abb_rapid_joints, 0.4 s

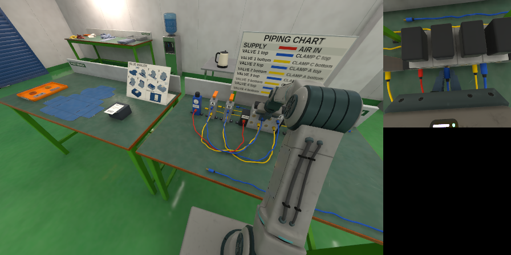R joints 5 31 -3 87 4 38 -4, 701 -77 113, 41 -3 -91, -10 -100 0, 14. Torso joints 440. Base. Camera 1 173 607, 70 20 -68, 27 -96 0
MoveAbsJ [5.2,31.3,-2.8,86.6,3.9,38.3,-4.3], vmax, fine, tool0;
g_MoveTo 13.5;
Set_torso [440.5];
Set_base [0.0,0.0,0.0];

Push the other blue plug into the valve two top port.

MoveAbsJ [5.1,33.7,-2.9,83.0,3.9,38.5,-4.1], vmax, fine, tool0;
g_MoveTo 0.1;
Set_base [-0.2,0.0,0.0];
